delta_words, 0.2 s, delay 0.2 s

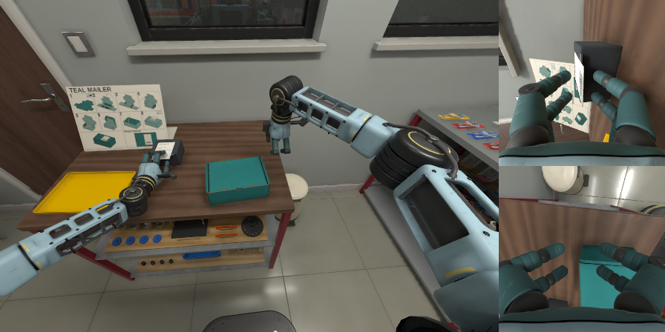R 92 421 499, -2 99 14, 17 14 -98, 40, tips 19 -28 112, 19 28 113, -19 28 112, -19 -28 112. L -342 473 497, -8 17 98, 1 98 -17, 30, tips 19 24 131, 19 -23 131, -19 -23 131, -19 23 131. Base. Head -6 46. Camera 1292, 0 72 70, 100 0 0

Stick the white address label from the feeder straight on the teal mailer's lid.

R right 0 open 1t500500500i500500500m500500500r500499500 L away 1 tipaway 0 close 10t500494500i500505500m500505500r500495500 B500500500 E501500
